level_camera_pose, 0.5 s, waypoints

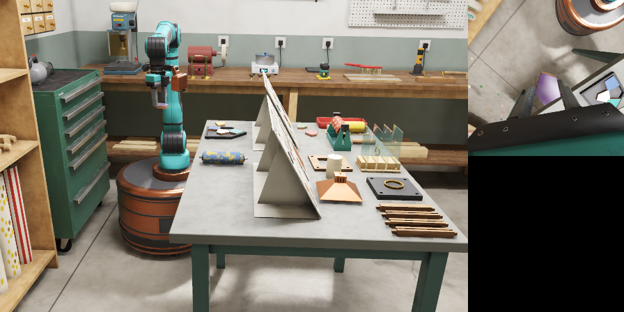R -304 429 1749, 0 100 0, 49 0 87, 47. Base. Camera 600, 1 36 93, 100 -2 0
R424607687500600500549500587047 B500500500

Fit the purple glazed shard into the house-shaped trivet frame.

R424607687500600500549500587034 B565595446
